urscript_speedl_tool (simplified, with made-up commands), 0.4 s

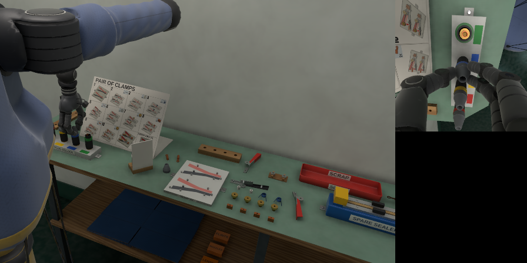R -508 755 1296, -2 100 4, -38 3 -92, 18, tips 0 -20 175, 15 21 177, -15 21 178. Base. Camera 863, 3 49 87, 100 -6 0

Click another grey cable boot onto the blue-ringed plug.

speedl(in_tool([0.000, 0.000, 0.000, 0.00, 0.00, 0.00]), a=5)
rq_move(249)
set_thumb([0.000, -0.050, 0.031])
set_index([0.000, 0.040, 0.020])
set_middle([0.000, 0.043, 0.022])
set_base([0.000, 0.000, 0.000])
